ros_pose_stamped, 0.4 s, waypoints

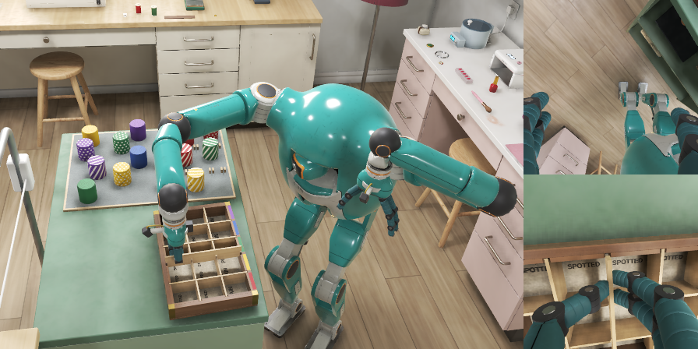R 606 -156 76, -9 -6 -99, -67 -73 11, 0, tips 0 -8 144, 12 7 146, -12 7 146. L 330 251 247, -1 -1 -100, 0 -100 1, 126, tips 0 75 145, 12 -74 147, -12 -74 147. Base. Camera 1407 573 1242, -67 -40 -63, -55 83 6
right_pose: {position: {x: 0.6058, y: -0.1560, z: 0.0764}, orientation: {x: 0.931, y: -0.361, z: -0.030, w: 0.045}}
right_gripper: {position: 0.0000}
right_thumb: {thumb_x: 0.0000, thumb_y: -0.0077, thumb_z: 0.1439}
right_index: {index_x: 0.0115, index_y: 0.0068, index_z: 0.1457}
right_middle: {middle_x: -0.0115, middle_y: 0.0069, middle_z: 0.1456}
left_pose: {position: {x: 0.3297, y: 0.2510, z: 0.2475}, orientation: {x: 1.000, y: 0.000, z: -0.003, w: 0.003}}
left_gripper: {position: 0.1261}
left_thumb: {thumb_x: 0.0000, thumb_y: 0.0751, thumb_z: 0.1455}
left_index: {index_x: 0.0115, index_y: -0.0740, index_z: 0.1466}
left_middle: {middle_x: -0.0115, middle_y: -0.0740, middle_z: 0.1466}
base: {forward: 0.0000, left: 0.0000, turn_left: 0.000}

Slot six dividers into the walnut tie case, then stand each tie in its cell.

right_pose: {position: {x: 0.6050, y: -0.1560, z: 0.0680}, orientation: {x: 0.931, y: -0.362, z: -0.021, w: 0.048}}
right_thumb: {thumb_x: 0.0000, thumb_y: 0.0190, thumb_z: 0.1271}
right_index: {index_x: 0.0115, index_y: -0.0143, index_z: 0.1336}
right_middle: {middle_x: -0.0115, middle_y: -0.0143, middle_z: 0.1334}
left_pose: {position: {x: 0.3299, y: 0.2510, z: 0.2475}, orientation: {x: 1.000, y: 0.000, z: -0.003, w: 0.003}}
